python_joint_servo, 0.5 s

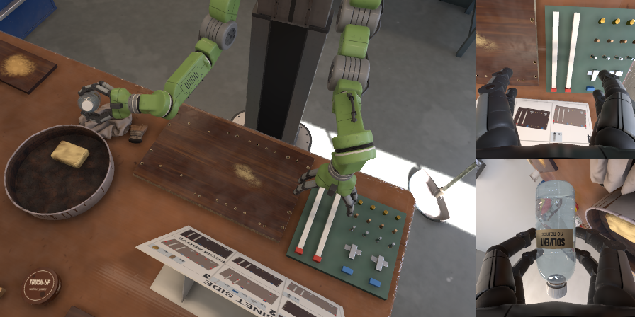R joints 16 -16 27 73 -64 -75 -25, 437 -530 162, 18 -98 -12, 62 21 -76, 53, tips 18 -34 146, 18 35 146, -18 30 146, -18 -29 146. L joints 6 2 53 59 63 -152 -39, 536 243 186, 0 0 -100, 11 99 0, 126, tips 18 74 147, 18 -74 147, -18 -74 147, -18 74 147. Torso joints 773. Base. Camera 983 112 1064, -48 -12 -87, -30 95 3
right.servo_j([0.272, -0.275, 0.469, 1.274, -1.126, -1.307, -0.439])
right.gripper.move(0.053)
right.move_thumb(0.018, -0.034, 0.146)
right.move_index(0.018, 0.035, 0.146)
right.move_middle(-0.018, 0.030, 0.146)
right.move_ring(-0.018, -0.029, 0.146)
left.servo_j([0.101, 0.029, 0.932, 1.038, 1.108, -2.651, -0.680])
left.gripper.move(0.126)
left.move_thumb(0.018, 0.074, 0.147)
left.move_index(0.018, -0.074, 0.147)
left.move_middle(-0.018, -0.074, 0.147)
left.move_ring(-0.018, 0.074, 0.147)
torso.move(0.773)
base.move(0.000, 0.000, 0.000)

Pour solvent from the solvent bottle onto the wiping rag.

right.servo_j([0.088, -0.151, 0.483, 1.241, -0.950, -1.317, -0.263])
right.gripper.move(0.038)
right.move_thumb(0.018, -0.031, 0.146)
right.move_index(0.018, 0.027, 0.144)
right.move_middle(-0.018, 0.025, 0.145)
right.move_ring(-0.018, -0.023, 0.145)
left.servo_j([0.102, 0.027, 0.933, 1.039, 1.109, -2.651, -0.680])
